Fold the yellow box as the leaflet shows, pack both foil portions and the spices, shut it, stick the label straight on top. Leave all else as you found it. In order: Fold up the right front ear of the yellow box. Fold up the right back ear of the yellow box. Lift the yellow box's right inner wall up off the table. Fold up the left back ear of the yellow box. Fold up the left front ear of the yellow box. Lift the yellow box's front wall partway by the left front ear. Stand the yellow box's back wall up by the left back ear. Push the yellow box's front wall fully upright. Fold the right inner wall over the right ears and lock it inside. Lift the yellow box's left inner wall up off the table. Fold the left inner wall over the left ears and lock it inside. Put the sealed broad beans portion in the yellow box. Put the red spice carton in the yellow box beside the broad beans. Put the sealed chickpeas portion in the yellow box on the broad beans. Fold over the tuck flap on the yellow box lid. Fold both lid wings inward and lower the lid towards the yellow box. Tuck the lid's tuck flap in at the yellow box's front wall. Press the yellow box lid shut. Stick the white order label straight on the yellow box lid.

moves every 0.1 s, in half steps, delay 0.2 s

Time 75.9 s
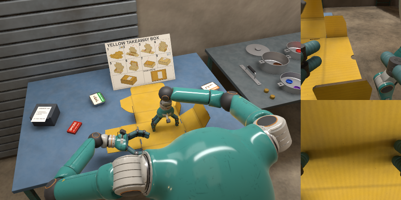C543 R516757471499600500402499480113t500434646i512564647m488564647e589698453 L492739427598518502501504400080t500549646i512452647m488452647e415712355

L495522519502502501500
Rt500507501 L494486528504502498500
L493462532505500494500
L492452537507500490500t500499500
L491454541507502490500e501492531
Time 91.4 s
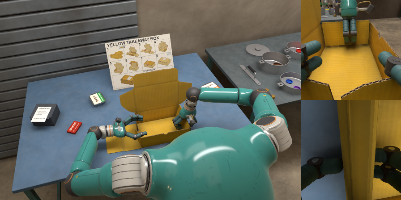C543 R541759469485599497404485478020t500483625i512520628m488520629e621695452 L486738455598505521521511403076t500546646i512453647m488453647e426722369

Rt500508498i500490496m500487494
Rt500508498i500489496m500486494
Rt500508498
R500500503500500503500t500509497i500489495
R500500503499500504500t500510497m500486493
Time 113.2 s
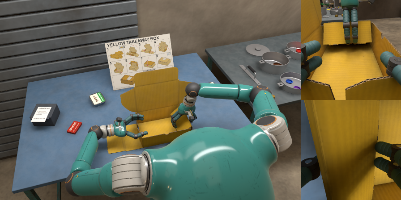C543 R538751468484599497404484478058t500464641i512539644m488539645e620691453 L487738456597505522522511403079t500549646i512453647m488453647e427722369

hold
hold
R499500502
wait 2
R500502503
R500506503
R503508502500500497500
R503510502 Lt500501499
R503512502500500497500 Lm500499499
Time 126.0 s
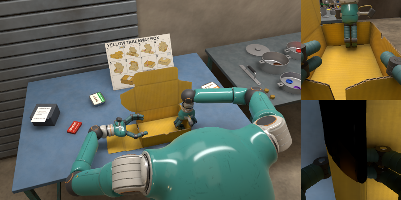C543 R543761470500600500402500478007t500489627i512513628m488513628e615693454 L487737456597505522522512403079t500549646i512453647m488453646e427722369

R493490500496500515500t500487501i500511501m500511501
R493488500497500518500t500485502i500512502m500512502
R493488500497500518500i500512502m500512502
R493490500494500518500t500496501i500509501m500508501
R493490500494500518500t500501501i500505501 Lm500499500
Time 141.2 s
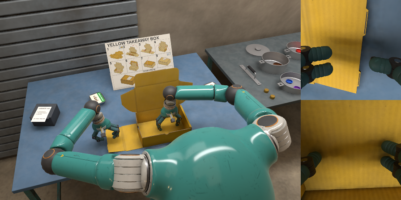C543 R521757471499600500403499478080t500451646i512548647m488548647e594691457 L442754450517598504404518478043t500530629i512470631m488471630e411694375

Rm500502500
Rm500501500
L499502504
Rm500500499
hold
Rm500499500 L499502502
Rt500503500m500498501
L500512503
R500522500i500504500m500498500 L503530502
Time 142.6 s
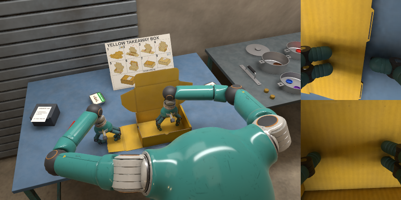C543 R520757471499600500403499478080t500451645i512547646m488549646e594691456 L443760451517598504404517478043t500531629i512470631m488471630e413697376

Ri500505501 L516508505498500499500t500500502
Rt500504501m500497501 L515502504
L510494503
Rt500505501i500506501 L510484503
L508474503t500495500
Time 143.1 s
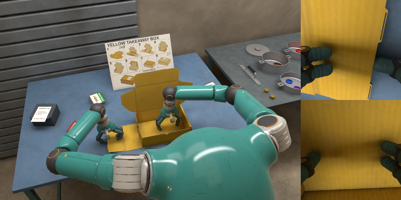C543 R520757471499600500403499478080t500450645i512547646m488548646e594692456 L446760451516599504404516478046t500534629i512470631m488471630e414697378

Ri500507501 L509466504t500494499
L512460504t500493499
Rt500506501i500507501 L516454505
Rt500506500 L524446508t500494499
L533440510
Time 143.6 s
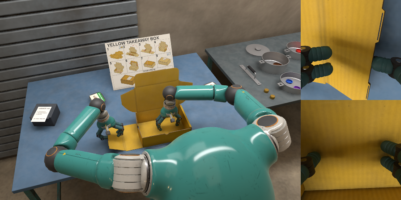C543 R520757471499600500403499477080t500450646i512547647m488548647e594692456 L447753451517599504404517478045t500533630i512470631m488471630e413695379

Ri500507500 L545434514t500496499
Ri500508500m500496500 L555434517
L567438518t500498499
L573448520t500499499
L579458522t500500499
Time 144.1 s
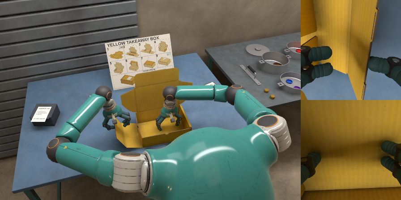C543 R520757471499600500403499477080t500451645i512547647m488549647e594692456 L459735454517599504404517478041t500528630i512470631m488471630e414690385

L583468523
L586480523t500501500
Rm500495501 L581490522502500491500
Rt500506501 L576498523504500478500t500501501
L565508520509500462500t500501501
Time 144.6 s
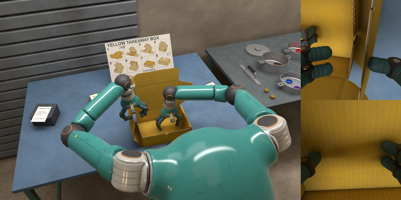C543 R520757471499600500403499477080t500451645i512547646m488549646e594692456 L479726458517599504404517478041t500529629i512470631m488471630e424688400

L556518515514500445500t500501501
Rm500495500 L543524513514500445500
Rm500495500 L531526511510500457500
Rt500507500m500495500 L523520510507500475500
Ri500504501 L512512504503500490500
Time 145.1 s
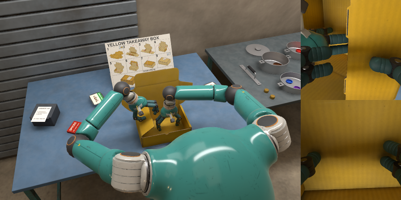C543 R520757471499600500403499478081t500450646i512550647m488548647e594691456 L497728463554583512419555481043t500531629i512470631m488471630e427700397

Ri500503501 L497494500499500502500
L480472497496500509500
Rt500507500i500502501 L466452494496500515500e481450511
L458440493497500518500t500501500
Ri500501500 L447440490496500515500
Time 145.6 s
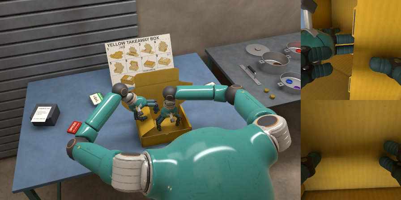C543 R520757471499600500403499478080t500451645i512550647m488546646e594691456 L498726463557581513421558482043t500531629i512470631m488471630e426702395

Ri500500501m500498501 L434448485496500512500
L416462478
Ri500499501 L399482471498500499500
Ri500499501m500499501 L387498467500500493500
Ri500498501 L386508465500500493500
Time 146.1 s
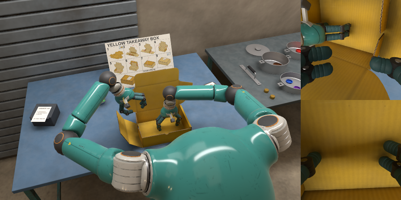C543 R520757471499600500403499477080t500451645i512550647m488546647e594691456 L479711458547588511415548481044t500531629i512470631m488471630e419689392

Ri500498500 L391526467500500493500
Ri500497500m500500501 L402550473502500491500
Rm500501500 L417574480502500491500
L435592486502500491500
Rt500507501i500496501 L459594491502500491500
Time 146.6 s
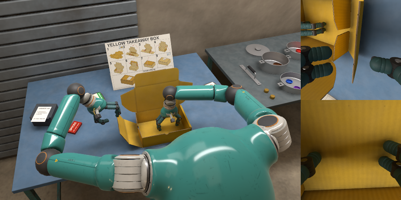C543 R520757471499600500403499477079t500451645i512550647m488546647e594691456 L453716450553584512418555481044t500531629i512470631m488471630e408689372

Ri500496501m500502501 L486580499502500491500
Ri500495501 L500554503502500494500
Rm500503501 L503526502
hold
Ri500494500m500504500
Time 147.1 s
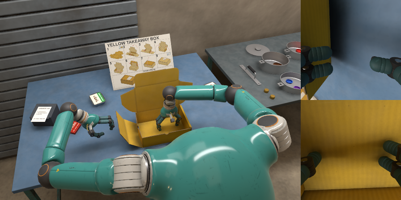C543 R520757471499600500403499477079t500451646i512550647m488546647e594691456 L444738447560579514423562483044t500531629i512470631m488471630e410699365

hold
Ri500493500 L515506507498500499500
Rm500505500 L544514511501500496500
Rm500505501 L568512517502500494500
Ri500493501m500506501 L577498518
Rt500506500i500492501 L575486520e511506526
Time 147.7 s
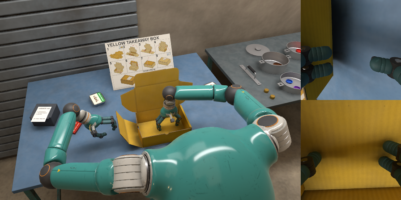C543 R520757471499600500403499477079t500451646i512549646m488545646e593691456 L447738448561578514424562483044t500531629i512470631m488471630e411701366

L573486520e511502529
Rm500507501 L568488519e513506530
L564490519
L559496518
R502522501498500499500t500506500i500492500m500508500 L555504517499500502500
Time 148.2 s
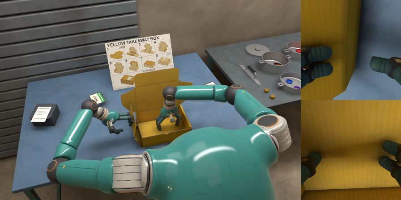C543 R520757471499600500403499478079t500451646i512549647m488546647e594691456 L469736452562577514425564483044t500531629i512470631m488471630e414704372

L547514514498500506500
Rm500508500 L537522511497500510500
L528530509497500513500
Rm500507500 L520534507495500516500
Rt500505500i500496501 L514540505493500522500
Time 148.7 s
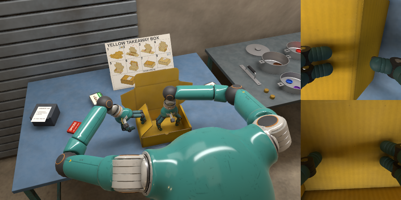C543 R520757471499600500403499478077t500452645i512546646m488547647e594691456 L483738456559580514422560482044t500531629i512470630m488471630e419706380

L510544503491500531500m500499501
Ri500497501 L506544502490500536500i500499501
Rt500505500 L502544504491500538500m500499501
Ri500498501m500503500 L500542503491500538500
Rt500504501m500501500 L500540503490500536500
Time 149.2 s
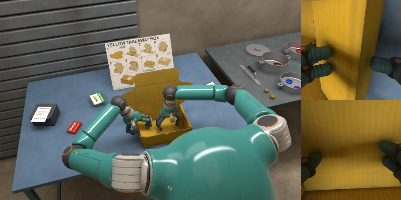C543 R520757471499600500403499478079t500452645i512545646m488551647e594691456 L486748456538592509410539480044t500531629i512470631m488470630e424705389

Ri500499501m500499500 L500534503493500530500
L499526502495500524500
Ri500500501m500498500 L499518502496500515500i500501500m500501500
Ri500501501m500497500
Rm500496500
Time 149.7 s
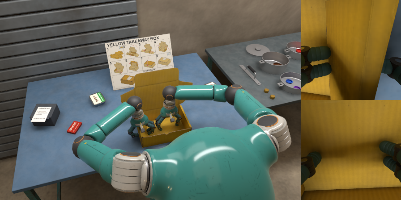C543 R520757471499600500403499478080t500451645i512545646m488552647e593691456 L486756456511599503403512478045t500531629i512469631m488469631e431704399

Ri500502501m500496500
Ri500503501m500496500 Li500502500m500502500
Lt500490500i500501500m500501500
Ri500504501 L496502499501500496500t500487500
Rm500497500 L493502500500500493500t500488500m500499500
Ri500505501 L493502500500500493500t500502499i500504499m500504499
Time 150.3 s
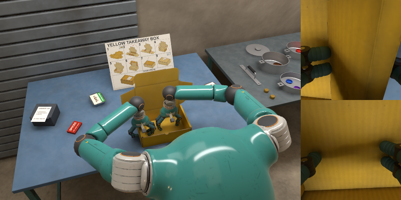C543 R520757471499600500403499478078t500451646i512545646m488548646e593691456 L486758457507600502403507478043t500530630i512470631m488470631e432704399

L494500501502500491500t500498497i500510497m500510497
Ri500506501m500498501 L494500501502500491500t500493494i500515494m500515494
Ri500506501m500499501 L493502500502500494500t500489494m500512495
Ri500506501 L493502500502500494500t500489496i500510497m500510497
Rt500503500i500507501m500500501 L493500500502500491500t500490496i500508498
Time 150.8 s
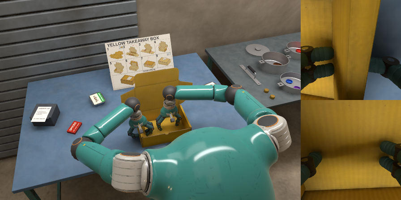C543 R520757471499600500403499478077t500452646i512546646m488546646e593691456 L485758456514599503404514478029t500521627i512476629m488476629e429705396

L493500500502500491500i500509498m500509498
L493500500t500490495i500511496m500511496
Ri500508500 Lt500490495i500513495m500513495
Lt500489495
Rt500501501m500501500 Li500513495m500513495
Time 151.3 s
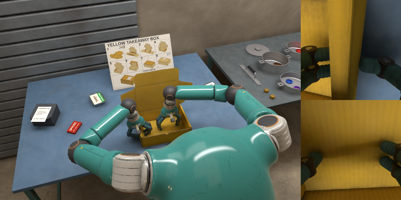C543 R521757471498600500403498478077t500453645i512546647m488547647e594691456 L484757456520598505405520478023t500517627i512478630m488478630e427705393

Rm500501500 Li500513495
Rm500501500 Lt500489494m500512495
hold
Rt500501500i500503500 Lt500488494i500511496m500511496
Ri500502500
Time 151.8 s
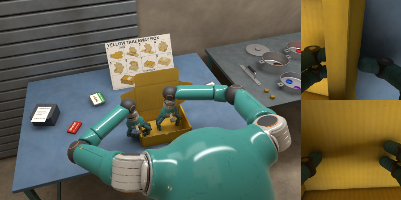C543 R520757471499600500403499478079t500452646i512550647m488547647e594691456 L483757456519598505405520478018t500516628i512481629m488481629e427705393

Rm500502500
Ri500502500 L499502502t500490494
Rt500501501i500501501 Lt500491495i500508497m500508497
Lt500493496i500506498m500506498
Rt500500501i500500501m500503501 Lt500494497m500505498
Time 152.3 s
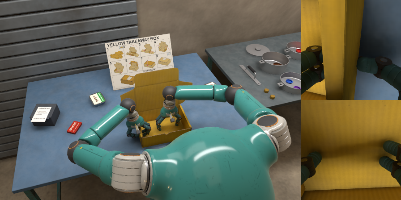C543 R520757471499600500403499478079t500452645i512550646m488546646e594691456 L483757456519598505404520478015t500515628i512483629m488483629e427705393

L499502502500500493500t500490494i500509496m500509496
Ri500500501 L497500500504500485500t500489493i500510495m500510495
L496498502505500481500t500487493i500512495m500512495
Ri500499500m500503500 L496496502506500479500t500487493
L496494502506498479500
Rm500504500 L497492500506500479500t500488492i500510495m500510495
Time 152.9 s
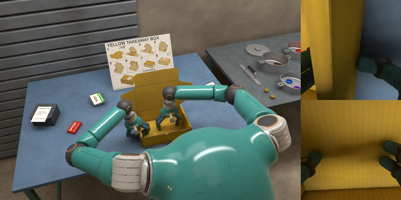C543 R520757471499600500403499478080t500451646i512549647m488547647e593691456 L483757456527596506406528479013t500514628i512484630m488484629e425706390

Ri500499500 L497492500504500478500t500487492i500510495m500510495
L496492502504500478500
Ri500498500 L496492502506500479500
Rm500505500 L496492502506500479500i500512493m500512493
Rt500501500i500498501m500505501 L496492502505498484500
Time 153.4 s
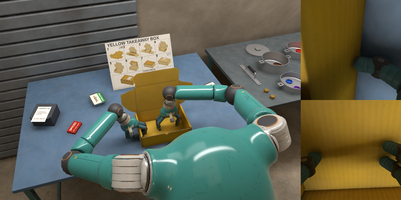C543 R520757471499600500403499478080t500451646i512549646m488547646e593691456 L482757455545589510414546480009t500512628i512486631m488486631e422709383

Ri500497501 L496492502503498490500
hold
hold
Ri500495500m500505500 L499498502t500487492i500511492m500511492
L499504502t500489494i500509494m500509494
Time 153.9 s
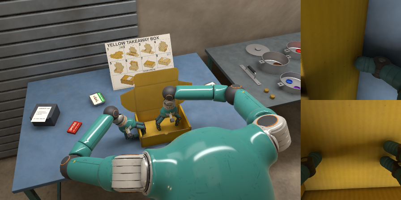C543 R520757471499600500403499478080t500452645i512550647m488547647e593691456 L482756456552584512418554481010t500513629i512486632m488486632e422710380

R504522498 L498508499t500491495i500508494m500508494
Ri500495500 L498514499501500496500t500492496i500507495m500507495
Rt500499501i500495501 L498518499500500497500t500493497i500506495m500506495
R504518498 L497522500498500499500t500494498i500506496m500506496
R504490498 L497524500497500500500t500495499i500506496
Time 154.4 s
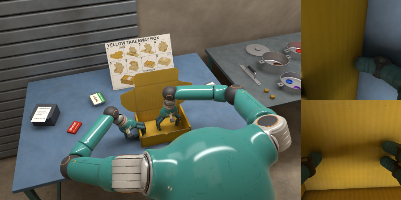C543 R520757471499600500403499478079t500452645i512548646m488548647e593691456 L482757456552585513417553481010t500513628i512486631m488485631e422711380

R504458498m500502500 L498526499499500502500t500496500
R499424504t500502500i500498500m500498500 L498528499499500502500i500505498m500505498
R498412503t500506499i500498499m500494500e505450514
R499414504t500500499i500503499m500497500e503448512 L498528499496500502500
R500418503m500498500 L501528498
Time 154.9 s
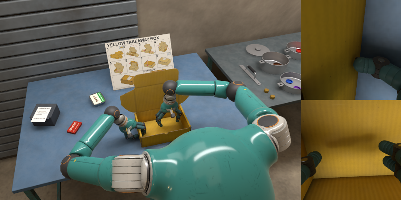C543 R520746471499600500403499478078t500452646i512544647m488551647e594687458 L482757456550586513416551481010t500512627i512485631m488485631e422710380

R499432502i500504500 L501528498498500503500
R499450502
R498474503
R499492504
hold
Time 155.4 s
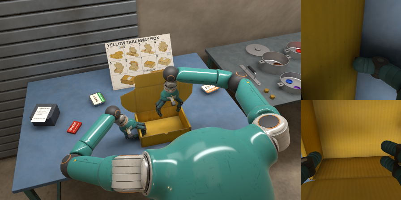C543 R521727471499600500403499477079t500452645i512547647m488548647e595676460 L482757456548587512415550481010t500511627i512484631m488484631e422710381

hold
hold
hold
R498504506
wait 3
Lt500494498i500508496m500508496
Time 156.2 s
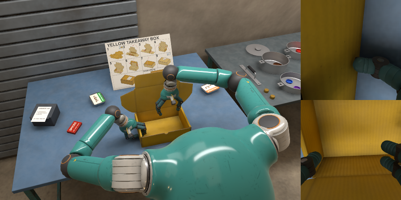C543 R521727471499600500403499477079t500452645i512547647m488548647e594676460 L482757456548587512415550481010t500511627i512484631m488484631e422710381

L501530498t500490495i500512493m500512493
Lt500488494i500514492m500514492
L501530498
hold
L501530498
hold
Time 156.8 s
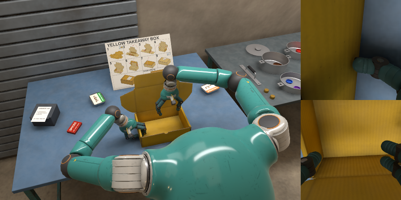C543 R520727471499600500403499477079t500452645i512547647m488548647e594676460 L482758456548587512415550481009t500511626i512485631m488485631e422710381

hold
L501520498493500512500t500494498i500507497m500507497
L500508500490498523500t500501500i500501500m500501500
L500498500491498521500t500502500i500498500m500499500
L500488500494500518500t500504500i500497500m500497500
L500468497495500516500t500504501i500495500m500495500
L498454499495500519500t500510502i500492500m500492500
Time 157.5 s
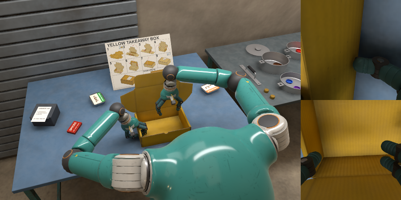C543 R521727472499600500403499478079t500452645i512547647m488548647e594676460 L482757456537592509410538479010t500512627i512485631m488485631e423708385

L494446501494500521500t500517502i500485500m500485500
L492442501493500522500t500519508i500479512m500479512
L484440501493500525500t500521515i500479515m500479515
L482440501492500527500t500516515i500486513m500486513
L477446500492500524500
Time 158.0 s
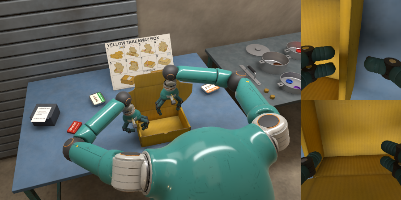C543 R520727472499600500403499477079t500452645i512547647m488548647e594676460 L480745456519598505405520477041t500528630i512470634m488470634e424699394

L473456499493500520500e497448523
L470482497496500512500e485454503
L469506494e481476488
L481520495t500501500
L494522498
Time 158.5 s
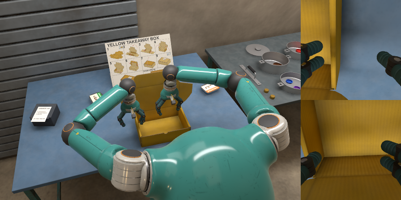C543 R520727472499600500403499477079t500452645i512547647m488548647e594676460 L473732456500600500403500477071t500544646i512456647m488456647e424686400

hold
hold
L500502500
hold
hold
hold
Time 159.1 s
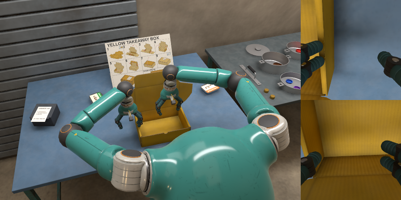C543 R520727472499600500403499477079t500452645i512547647m488548647e594676460 L470735455500600500403500477072t500545646i512456647m488456647e422687399

L501502498
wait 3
L500508500
L500514500500502500500
L500516500
L497522500
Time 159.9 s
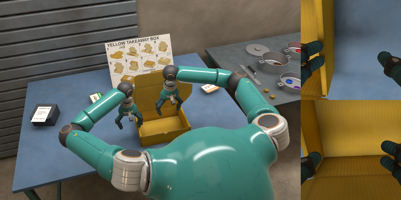C543 R520727472499600500403499477079t500452645i512547647m488548647e594676460 L471736455500600500403500477072t500545646i512456647m488456647e422687398

L497526500
L496528499m500499501
L496528499
hold
Li500499502m500498502
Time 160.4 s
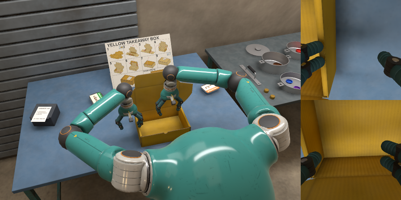C543 R521727471499600500403499477079t500452645i512547647m488548647e594676460 L471737455502600502402503478071t500545646i512456646m488457646e422688398

hold
L496522499
L496492499i500498502m500497502
L496460499
L500438500i500500501m500499501
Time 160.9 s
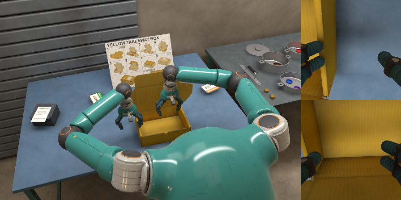C543 R521727471499600500403499477079t500452645i512547647m488548647e594676460 L471737456504600502402504478072t500545646i512456646m488456646e422688397

L501440498i500501500m500501500e499458512
L501466498i500501499m500502499e500468507
Li500501499
L499500502
hold
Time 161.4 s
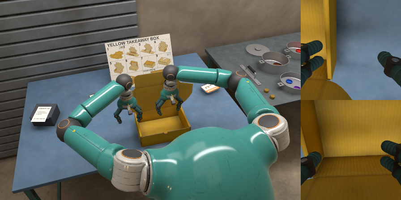C543 R520727472499600500403499477079t500452645i512547647m488548647e594676460 L471725455500600500403500478073t500545646i512455647m488455647e421680400

R507500498t500496500i500504500m500503500 L494500498500498500500t500505500i500496500m500496500
R542496494t500489500i500511500m500510500 L463496482500490500500t500513500i500487500m500487500
R581492489 L427494464500480500500t500513500i500487500m500487500
R605490485 L404492454500474500500
R615490482500498500500 L395492453500470500500
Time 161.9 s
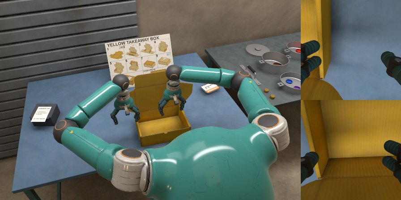C543 R527727471499600500403499478091t500445645i512554647m488553647e598676460 L465724453500600500404500473087t500553646i512449647m488449647e419680397

R618490484 L389496461500470500500t500502500
R619490486 L385502470500470500500
R618490484e611470457 L382506480499470502500m500499500
R619492483498498499500 L381508484499470502500
R618494484 L383510489500470500500
